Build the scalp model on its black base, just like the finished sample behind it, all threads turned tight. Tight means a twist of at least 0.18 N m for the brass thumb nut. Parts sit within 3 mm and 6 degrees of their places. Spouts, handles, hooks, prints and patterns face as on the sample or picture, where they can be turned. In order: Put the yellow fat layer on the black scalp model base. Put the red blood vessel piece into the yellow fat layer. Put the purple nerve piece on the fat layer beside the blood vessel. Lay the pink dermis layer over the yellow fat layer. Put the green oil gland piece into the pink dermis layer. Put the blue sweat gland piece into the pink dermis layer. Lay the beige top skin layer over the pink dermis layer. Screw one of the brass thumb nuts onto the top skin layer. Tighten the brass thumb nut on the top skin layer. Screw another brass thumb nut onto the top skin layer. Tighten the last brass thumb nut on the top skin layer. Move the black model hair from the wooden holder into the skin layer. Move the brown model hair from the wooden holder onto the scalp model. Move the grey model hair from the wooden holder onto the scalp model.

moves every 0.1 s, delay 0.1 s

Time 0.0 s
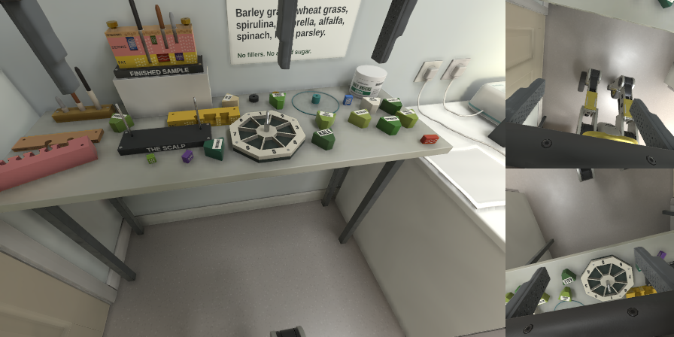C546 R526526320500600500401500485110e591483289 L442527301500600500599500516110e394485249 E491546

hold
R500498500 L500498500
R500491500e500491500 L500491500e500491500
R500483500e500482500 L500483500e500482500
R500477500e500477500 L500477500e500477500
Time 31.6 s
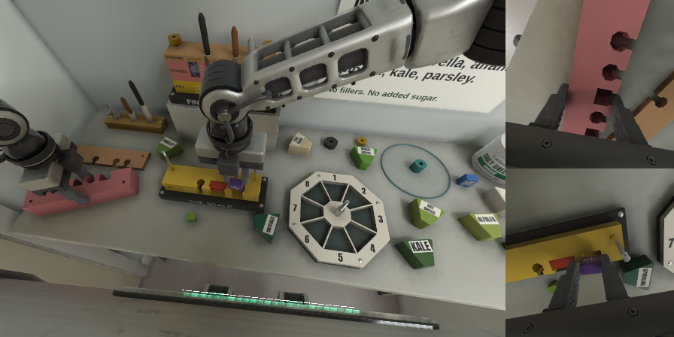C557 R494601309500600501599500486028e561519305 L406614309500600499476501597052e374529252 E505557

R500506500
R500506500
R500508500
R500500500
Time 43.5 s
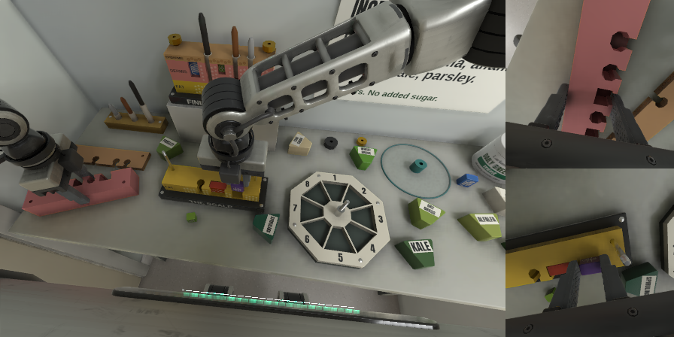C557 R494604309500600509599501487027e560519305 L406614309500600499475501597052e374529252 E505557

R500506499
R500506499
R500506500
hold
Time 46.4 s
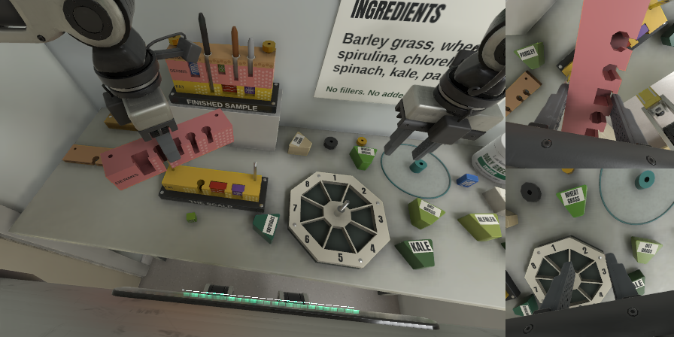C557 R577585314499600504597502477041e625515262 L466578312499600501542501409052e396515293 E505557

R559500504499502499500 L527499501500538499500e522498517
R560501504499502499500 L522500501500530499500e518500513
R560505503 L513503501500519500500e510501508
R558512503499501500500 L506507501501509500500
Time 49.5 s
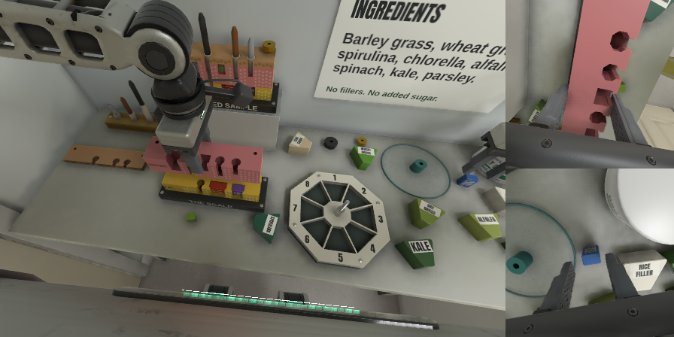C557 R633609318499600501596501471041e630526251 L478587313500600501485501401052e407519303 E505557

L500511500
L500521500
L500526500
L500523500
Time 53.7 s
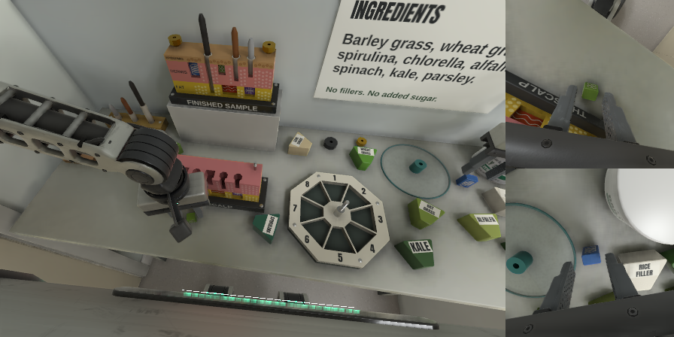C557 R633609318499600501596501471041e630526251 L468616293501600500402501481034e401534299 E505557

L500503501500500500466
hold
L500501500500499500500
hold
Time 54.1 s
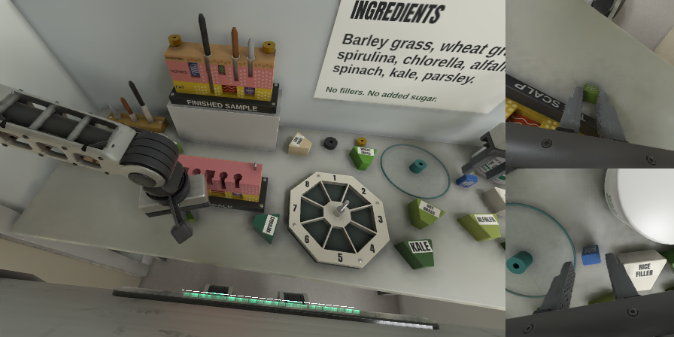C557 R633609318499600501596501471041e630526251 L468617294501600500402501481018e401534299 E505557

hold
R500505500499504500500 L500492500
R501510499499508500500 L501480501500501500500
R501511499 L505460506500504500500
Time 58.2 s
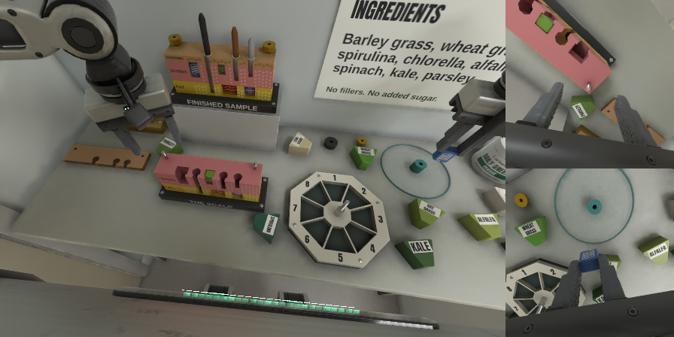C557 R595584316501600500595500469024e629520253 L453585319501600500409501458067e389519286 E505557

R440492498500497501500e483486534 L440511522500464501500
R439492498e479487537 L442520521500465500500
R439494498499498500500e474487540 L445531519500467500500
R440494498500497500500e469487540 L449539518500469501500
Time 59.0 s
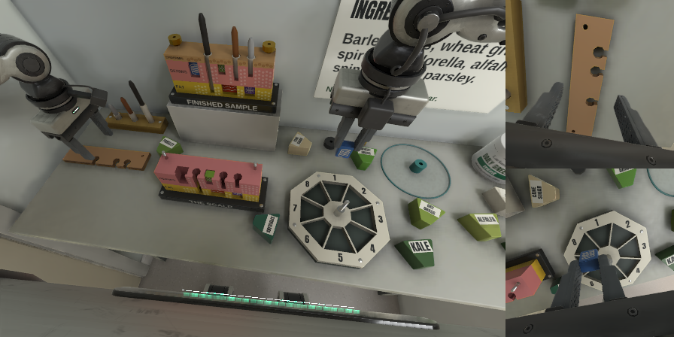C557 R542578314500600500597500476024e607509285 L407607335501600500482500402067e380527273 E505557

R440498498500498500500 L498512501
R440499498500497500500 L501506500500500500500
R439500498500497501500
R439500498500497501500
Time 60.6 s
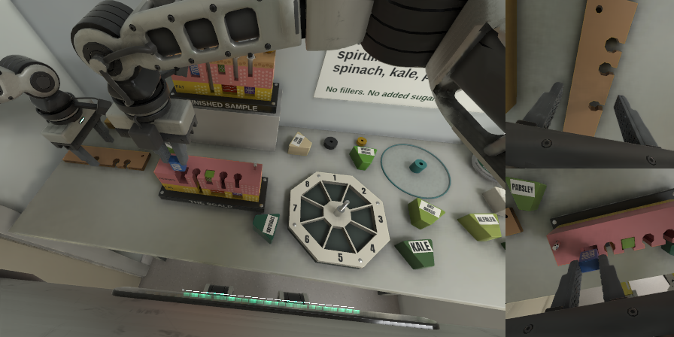C557 R465587311500600500599500486024e536517301 L405614336500600500488500401067e381529275 E505557

hold
R501501501
R501503501
R500505501
R500506500
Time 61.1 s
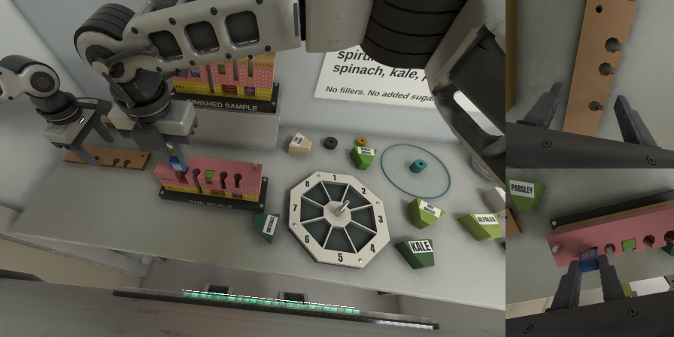C557 R466588311500600500599500487024e536517302 L405614336500600500488500401067e381529275 E505557

R500506499
R500506500
R500506500
R500506500
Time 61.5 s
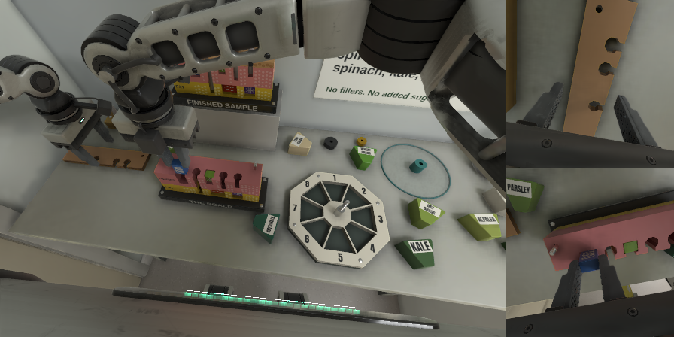C557 R466590311500600500599500486024e535519302 L405614336500600500488500401067e381529275 E505557

R500505500
R500505500
R500506500
R500506500
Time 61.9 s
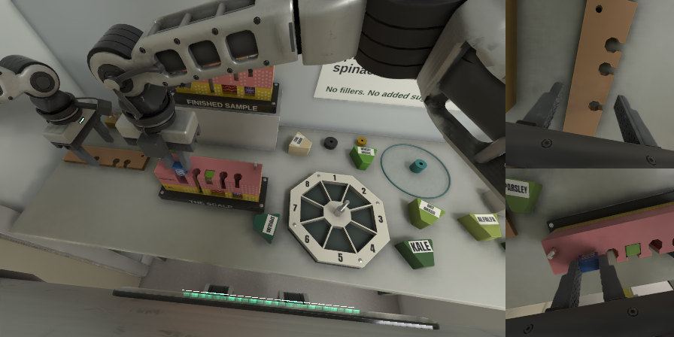C557 R466592311500600500599500486024e535520302 L405614336500600500488500401067e381529275 E505557

R500506500
R500505500
R500505500
hold
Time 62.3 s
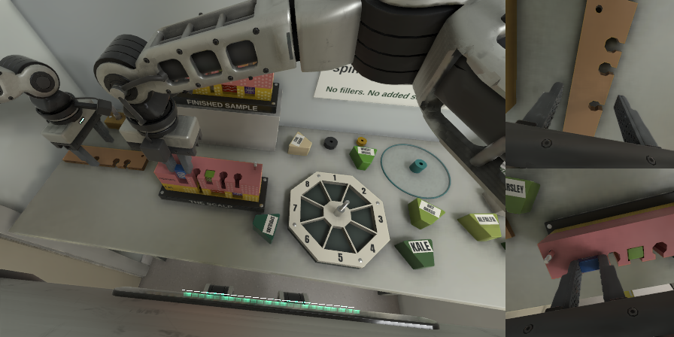C557 R466595312500600500599500486024e535521302 L405614336500600500488500401067e381529275 E505557

hold
R500500500500500500511 L500501500
L499507500
R500499500 L499512500
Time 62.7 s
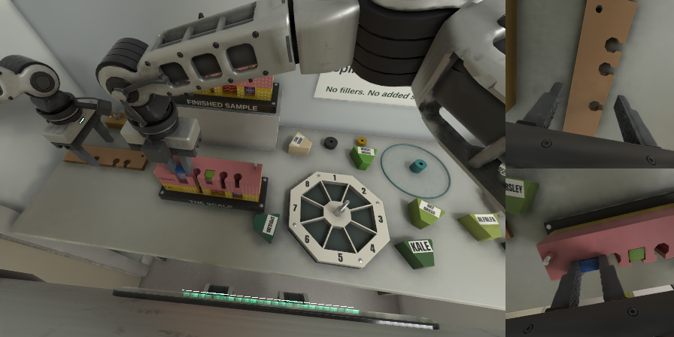C557 R466596312500600500599500486029e535522302 L405614336500600500488500401067e381529275 E505557

R500493500 L500513500500499500500
R501486500500499500500 L500510500
R509478503501494500500 L500506500
R519475507501487499500 L500503500500500500460
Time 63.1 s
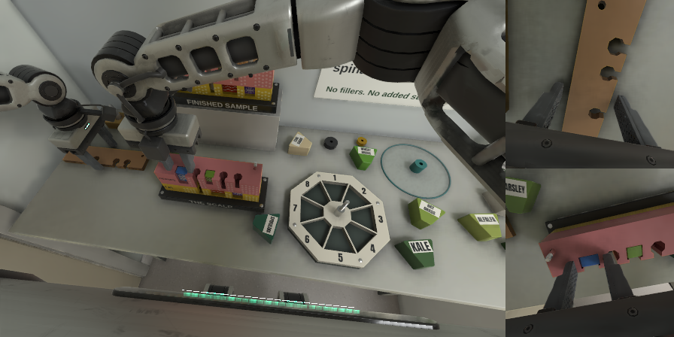C557 R466593311500600500599500487035e535520302 L405619336500600500489500401067e382530276 E505557

R534483512502477497500 L500501500500500500460
R546493516503468496500 L500500500500501500460
R556498519504462496500 L500501500500501500490
R559499520503459495505 L500501500500500500490
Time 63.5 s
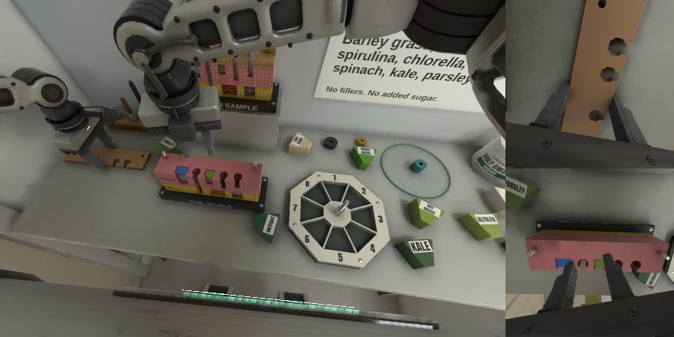C557 R479586316502600504598497519035e548515304 L405620336500600500488500401051e382531277 E505557

R560500521503457493500e550491497 L500501500500500500490
R560500521502457492500
R560500521502458491500
R561500521501458491500
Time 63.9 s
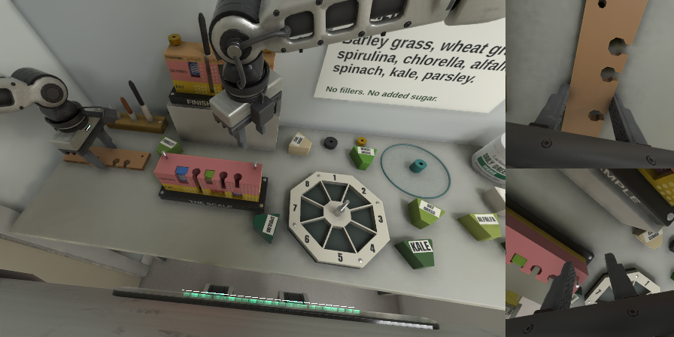C557 R505585325506599512568487572040e569511303 L405620336500600500488500401051e382531277 E505557

R560500521501458490500
R560500520501458489500
R560500520500458488500
R560501521499458487500e536497479
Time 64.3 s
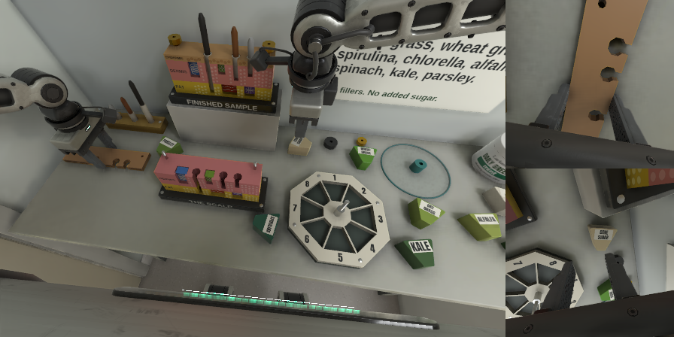C557 R531585334511598519511480597040e589511297 L404620336500600500488500401051e382531277 E505557

R559508521499459487500e531500480
R558517520499460487500e527506482
R555529519499463486500
R550537517498466487500
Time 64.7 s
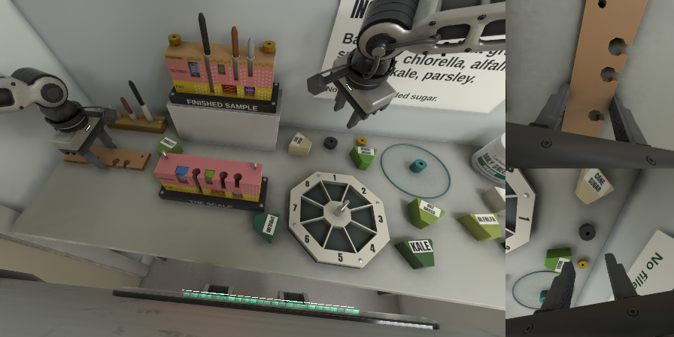C557 R557589343515595526450484585040e603511288 L404620336500600500488500401051e382531277 E505557

R542542515498471488500
R535542512499476490500e509526496
R521533507499485494500e505523498
R510522503500493497500 Le501499502
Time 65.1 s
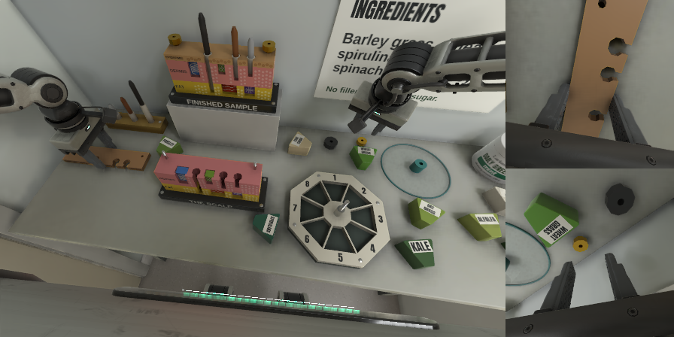C557 R576606349519593532417498555040e609520285 L405620336500600500488500401051e382531277 E505557

R502511502
R500506501
hold
hold
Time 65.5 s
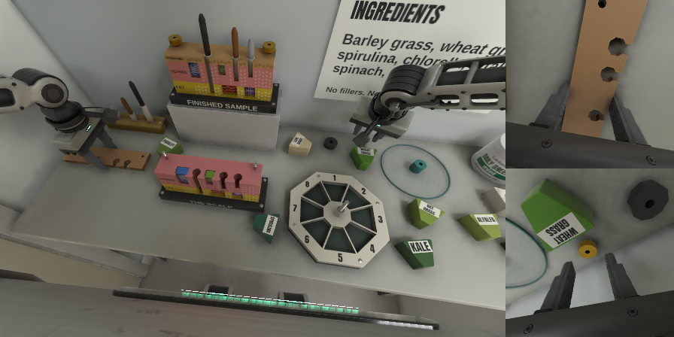C557 R579613350519593533413500550040e609524286 L404620336500600500488500401051e382531277 E505557

hold
R500506500500501500500 L500494499
R501513500499502500500 L501486499
R501514500 L506470499
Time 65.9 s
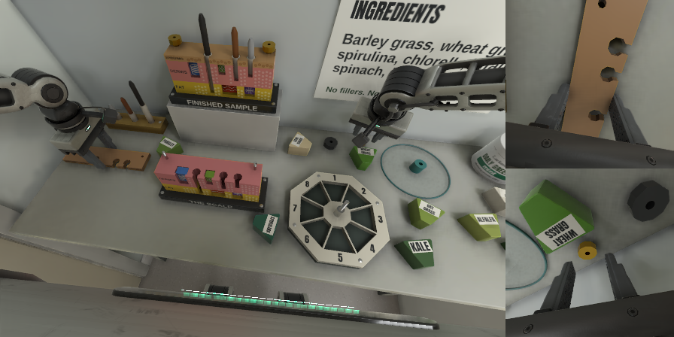C557 R579614350519593533414500550040e609525286 L405620336500600500488500401051e382530276 E505557

R500511500500500500500 L514457496
R500507500 L523450493
R500503500500500500460 L530449490
R500501500 L536452488
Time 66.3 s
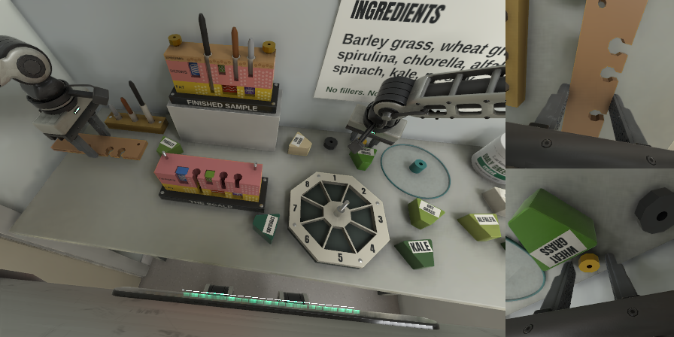C557 R579619350520593532414501551040e607528287 L410603334500600501488501401051e380527272 E505557

R500500500500501500500 L541456487e504486506
L547463486
R500500500 L551470484
L555482483
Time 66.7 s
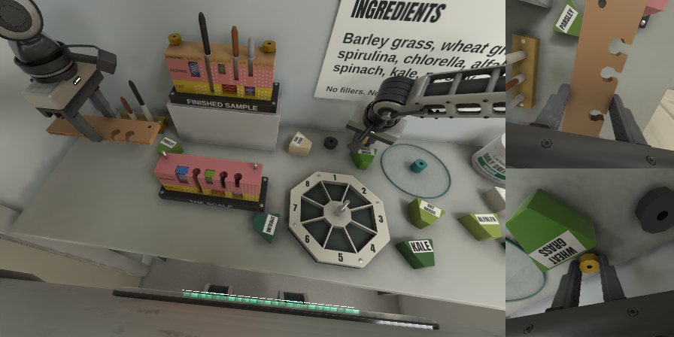C557 R579619350520593531415501552024e607527288 L427584329500600501488501401051e381521274 E505557

L556492482500501500500
L557498482e524488532
L557502482e529488534
L556505482e532492534
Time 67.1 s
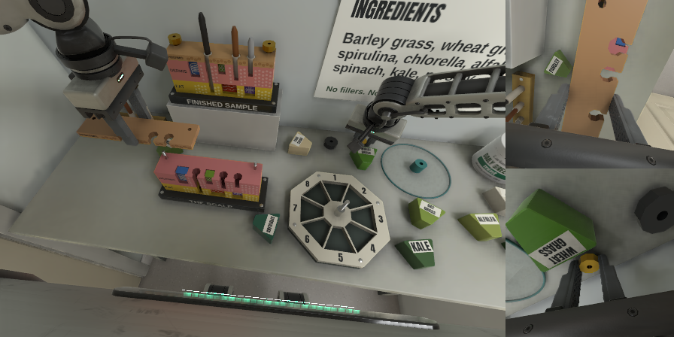C557 R579619350520593531415501552024e607528287 L451579321499600501487501401051e389517286 E505557

L553508483e536496533
L544509486499501499500e533497527
L534510490
L521511494
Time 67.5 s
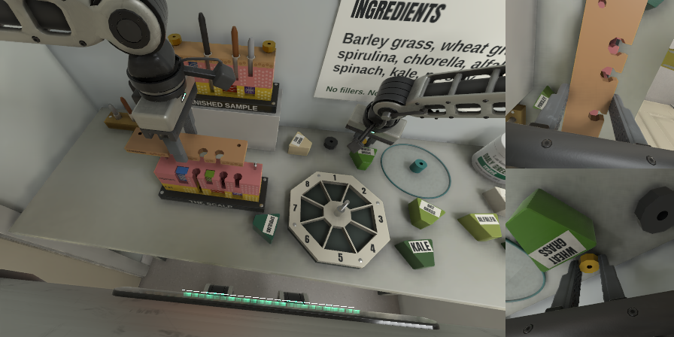C557 R579619350520593532415501552024e607528287 L473582314499600500486500401051e404514300 E505557

L510512497
L503509499
L500505500
L500502500
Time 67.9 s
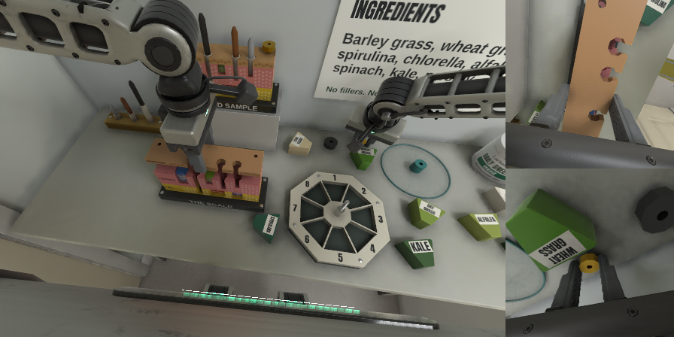C557 R579619350520593532415501552024e607528287 L480587312500600500486500401051e410516304 E505557

hold
hold
hold
L499500500
L499503500500499500500
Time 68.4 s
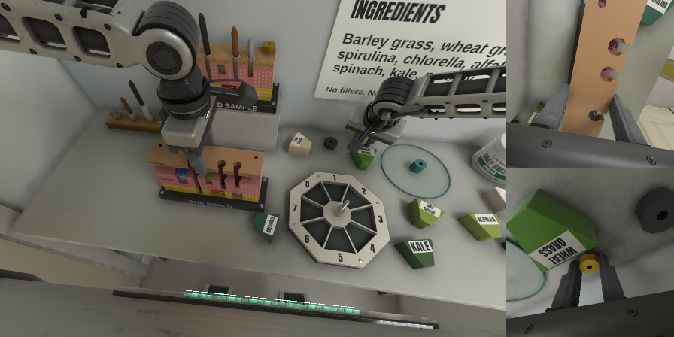C557 R579619350520593532415501552024e607528287 L479587312500600500486500401051e410516304 E505557

L499505500
L500505500
L500505500
L500506500
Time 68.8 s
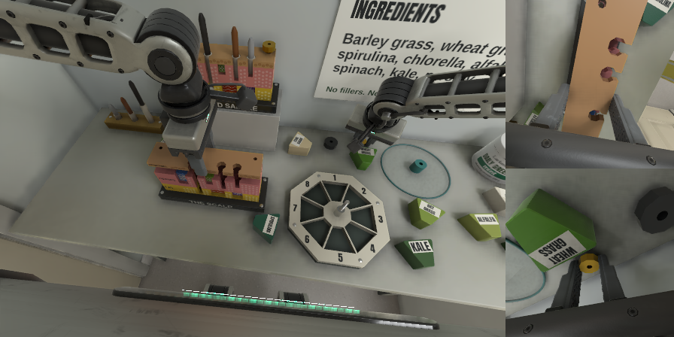C557 R579619350520593532415501552024e607528287 L479589312500600500487500401051e410517304 E505557

L500506500
L500505500
L500505500
L500506500
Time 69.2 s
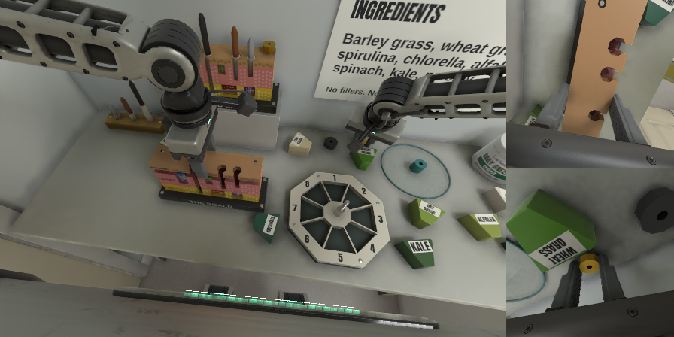C557 R579619350520593532415501552024e607528287 L479592312500600500487500401051e410519304 E505557

L500506500
L500505500
L500505500
L500504500
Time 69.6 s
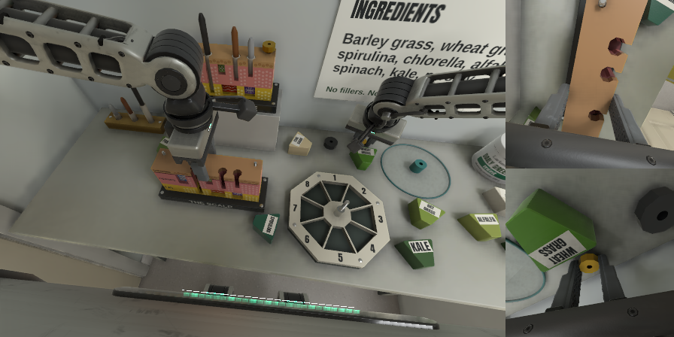C557 R579619350520593532415501552024e607528287 L479594312500600500487500401051e410520305 E505557

hold
hold
R500494500 L500501500500500500511
R498485499 L500499500
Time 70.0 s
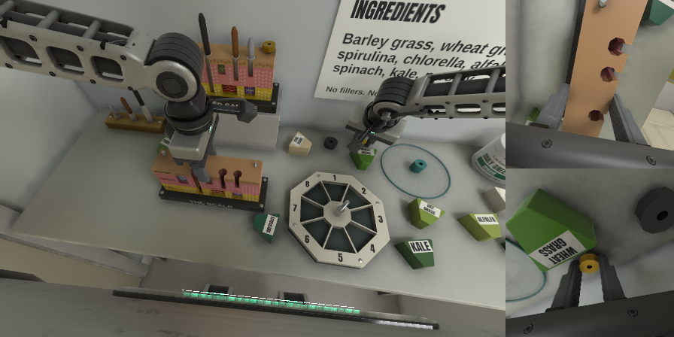C557 R579619350520593531415501552024e607528287 L479595312500600500487500401051e410520305 E505557

R490470498500497500500 L500493500
R481459495499494500500 L499485500500499500500
R470453493498491501500 L493476501500495500500
R462454491497488501500 L484470503500490500500
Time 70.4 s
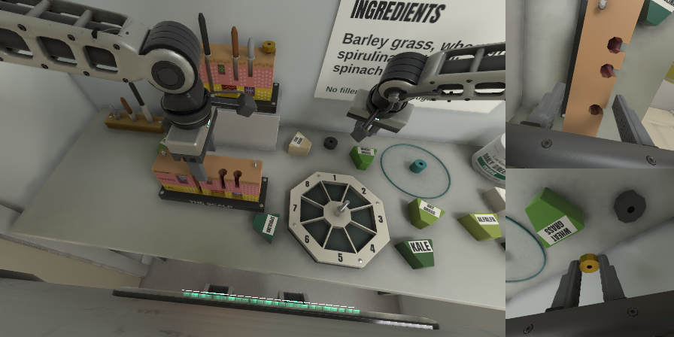C557 R573605349518593532412501547024e609522286 L479591312500600500488500401062e410519304 E505557

R455457489496486500500 L470476506500481500500e474488479
R451462487497484500500 L457487508500471500478e465495471
R446471487497482501500 L446496510500464500500e461502464
R442480486497482501500 L441499511500461500500
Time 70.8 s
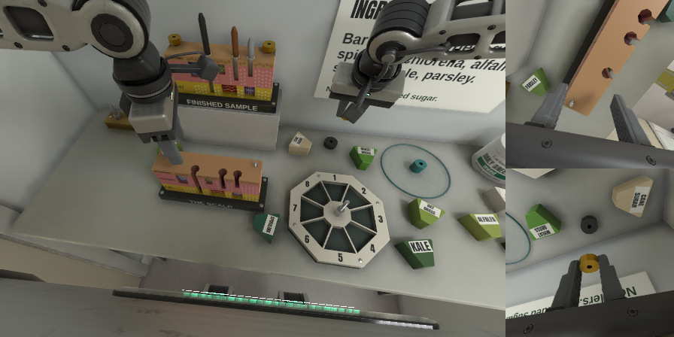C557 R553587344510595531403502526024e605512287 L464582315500600501522500402042e399515295 E505557

R440487486498481501500 L439500512500459500500
R440491485498481501500 L439500512500459500500
R440494485499481501500 L439500511500459501500
R440494485500481501500e464496516 L439500512500459501500
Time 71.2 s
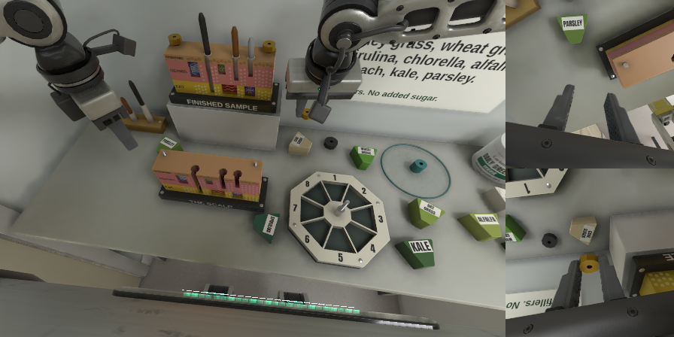C557 R528581337500596529400501498024e593509294 L438582320500600501574500433040e383519277 E505557

R440495485500480502500e463496514 L439500512500459500500
R441495486500480502500 L439500511500460500500
R440496486501481502500 L444501510500463500500
R440496485501481501500 L452501509500468501500
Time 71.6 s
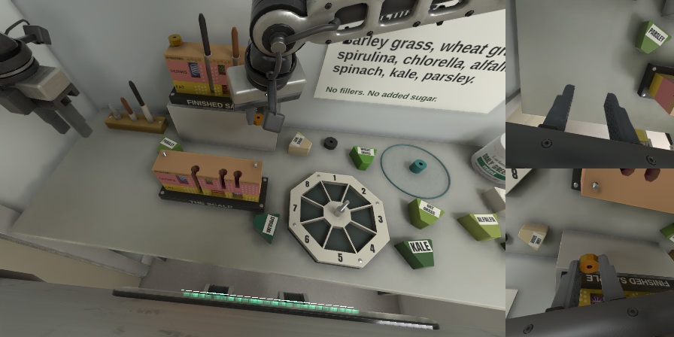C557 R502579331490595528405499469024e577508301 L412582325500600500599500488040e377524263 E505557

R440497485502481501500 L466500507500477501500
R441497485502481502500 L479499505500486500500
R442498485503481502500 L490500502500493500500
R444498486503482502500
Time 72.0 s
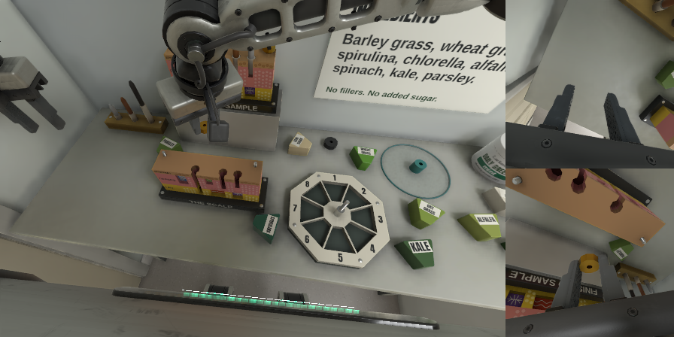C557 R476578324481595526418499443024e559510304 L398582328500600500598500519040e375525259 E505557

R452499488503485502500
R464499491503488502500
R478501495502493501500
R490502498501497501500
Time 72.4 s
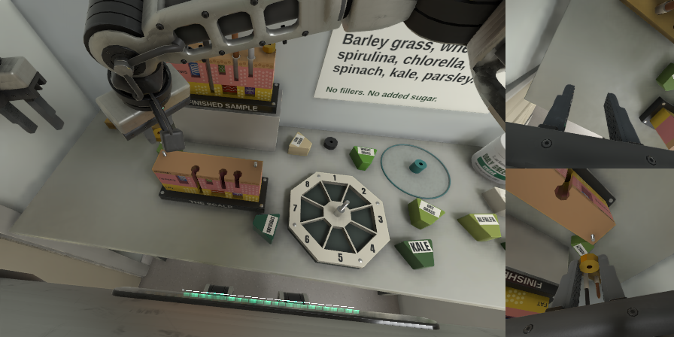C557 R457578320473593526431500427024e543513303 L398582328500600500598500519040e375525259 E505557

R497504500
R500504500
hold
hold
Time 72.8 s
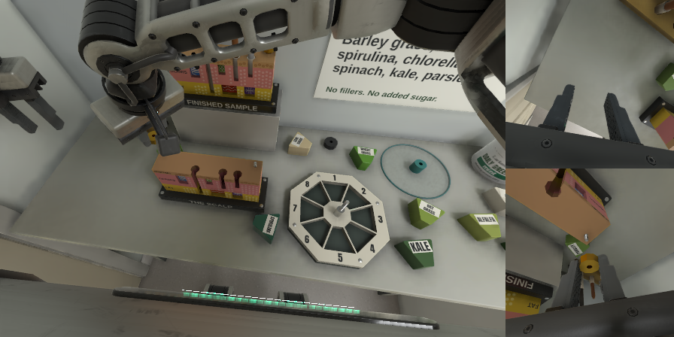C557 R455579319472593526432500426024e541514303 L398582328500600500598500519040e375525259 E505557

hold
R500508500
R500516500
R500519500
R500517500
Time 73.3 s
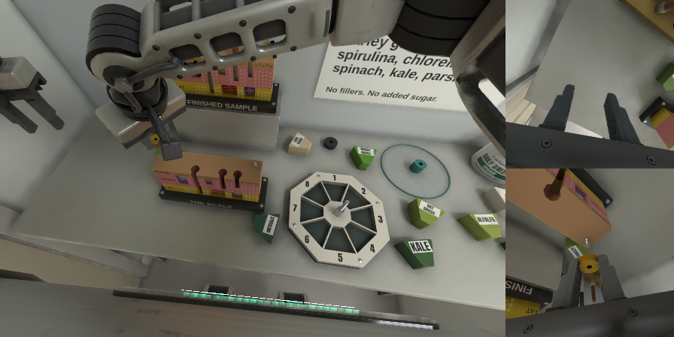C557 R456583319473593526432500426024e541516303 L398582328500600500598500519040e375525259 E505557

R500513500
R499508500
R500505500
R500505500
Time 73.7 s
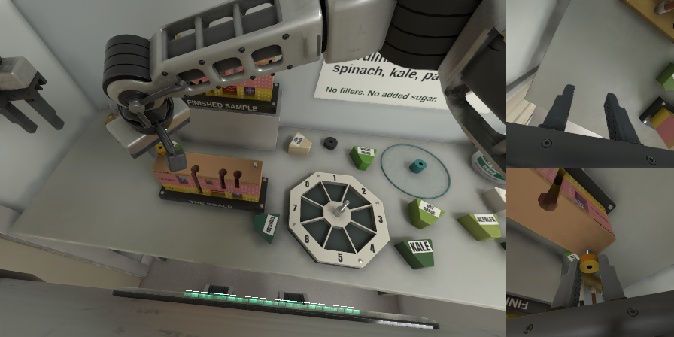C557 R455588319473593526432500426024e540519303 L398582328500600500598500519040e375525259 E505557

R500504500
hold
R500501500
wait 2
R500501500500499500512
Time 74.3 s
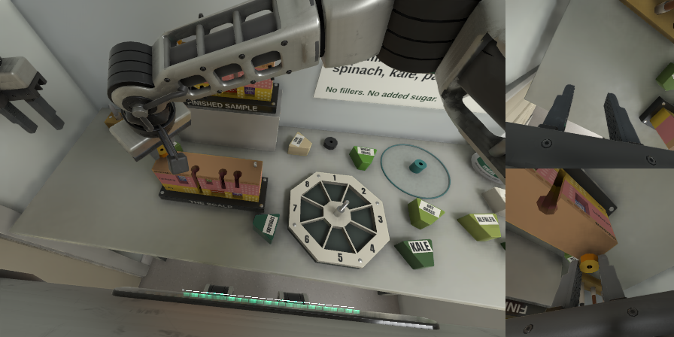C557 R456590320472593526432500426023e540519303 L398582328500600500598500519040e375525259 E505557

hold
hold
hold
R500496500 L504499500
